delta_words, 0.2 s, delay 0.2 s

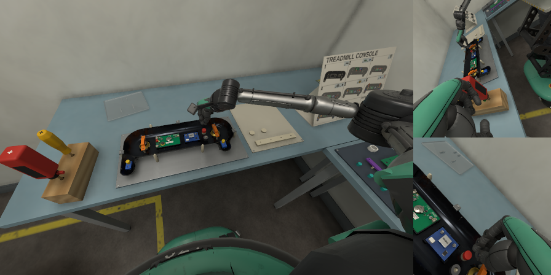R 3 438 425, 0 100 0, -48 0 88, 0, tips 15 43 123, 24 50 125, 5 50 124, -10 43 56, -22 41 51. L -521 292 95, 0 100 -1, -87 0 -49, 16, tips 17 -25 107, 17 -68 108, 6 -43 74, -10 -41 66, -21 -39 59. Base. Head -15 47. Camera 515, 2 79 62, 100 -2 0

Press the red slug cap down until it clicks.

R right 52 up 69 near 11 tipaway 0 open 58t500466501i500531500m501534501r500497506l501498508 L right 0 close 1t500500500i500500500m500500500r500500500l500500500
